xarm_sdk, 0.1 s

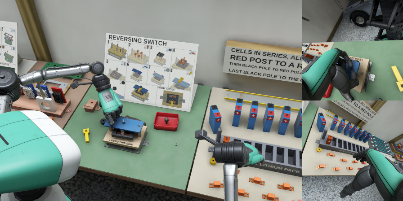R 535 -308 1068, 0 0 -100, 100 0 0, 96, tips 15 -12 123, 21 106 124, 4 106 125, -13 107 122, -28 104 102. L 476 231 946, -1 1 -100, 33 94 0, 6, tips 18 -32 106, 19 -61 107, 7 -45 66, -10 -42 58, -22 -41 52. Base. Camera -41 -550 1926, 50 52 -69, 68 -73 -5
right.set_servo_cartesian([534.9, -308.4, 1068.4, -179.9, 0.0, 90.0])
right.set_gripper_position(850)
right.move_thumb(14.9, -12.0, 123.1)
right.move_index(21.1, 105.6, 124.2)
right.move_middle(3.9, 106.3, 125.3)
right.move_ring(-12.5, 106.7, 121.6)
right.move_little(-28.2, 104.4, 102.2)
left.set_servo_cartesian([475.7, 231.4, 945.9, 179.7, -0.6, 160.7])
left.set_gripper_position(53)
left.move_thumb(18.5, -31.8, 106.3)
left.move_index(18.8, -60.9, 107.4)
left.move_middle(6.5, -44.5, 65.8)
left.move_ring(-9.9, -41.9, 57.7)
left.move_little(-21.6, -40.8, 52.3)
base.move(0.0, 0.0, 0.0)

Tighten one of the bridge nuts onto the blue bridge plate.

right.set_servo_cartesian([534.8, -308.5, 1068.7, -180.0, 0.0, 90.0])
left.set_servo_cartesian([475.4, 231.1, 947.7, 180.1, -0.5, 189.2])
left.set_gripper_position(54)
left.move_thumb(18.0, -32.2, 106.3)
left.move_index(18.3, -61.5, 107.4)
left.move_middle(6.5, -44.7, 71.2)
left.move_ring(-9.9, -41.1, 62.6)
left.move_little(-21.9, -40.2, 55.4)
base.move(0.0, 0.1, 0.0)
